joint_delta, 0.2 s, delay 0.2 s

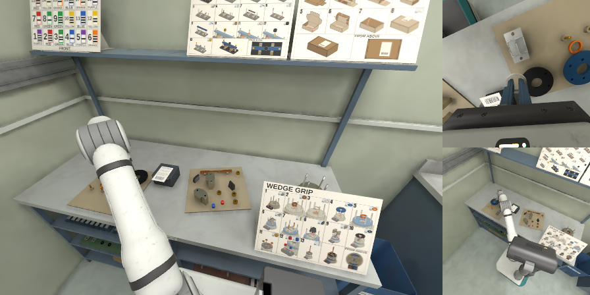R joints 42 48 71 0 62 63, 553 -448 173, -1 0 -100, 97 -26 -1, 9. Torso joints 592. Base. Head -77 36. Camera -55 65 780, 18 -79 -59, -98 -22 0

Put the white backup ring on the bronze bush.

R500500501500500500505 B444500500
